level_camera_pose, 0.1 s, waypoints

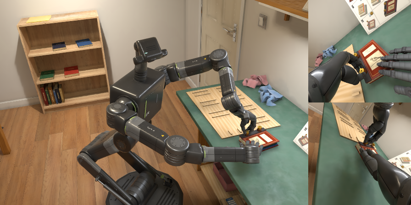R 391 962 1016, 10 97 21, 38 -23 90, 29, tips 55 104 74, 27 143 96, 4 153 102, -18 145 97, -40 123 85. L 423 897 1166, 0 100 1, -94 0 -34, 9, tips 21 -33 124, 24 -59 125, 5 -54 124, -10 -43 56, -22 -42 51. Base. Camera 955, -3 51 86, 100 6 0
R598740504510597521538477590029t500500500i500500500m500500500r500500500l500500500 L606724542500600501406500466009t500500500i500500500m500500500r500500500l500500500 B500500500

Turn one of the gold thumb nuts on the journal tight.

R597743504507599515539483591014m497481517 L606724541500600500401500484000t493471487i497517493m500511494l501501500 B500500499
